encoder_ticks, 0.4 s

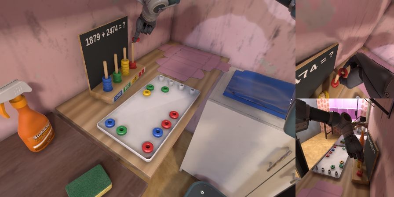R joints 108 25 -117 86 -116 74 -48, 691 -100 185, 31 19 -93, 55 -84 1, 17, tips 14 24 124, 15 67 125, 6 45 62, -10 43 56, -22 42 51. Torso joints 686. Camera 170 425 457, 48 -59 -65, -74 -67 6
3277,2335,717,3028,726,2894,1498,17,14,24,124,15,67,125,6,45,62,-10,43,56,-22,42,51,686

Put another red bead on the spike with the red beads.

3269,2317,720,3006,728,2893,1495,2,15,36,122,16,56,123,6,45,62,-10,43,56,-21,42,51,686
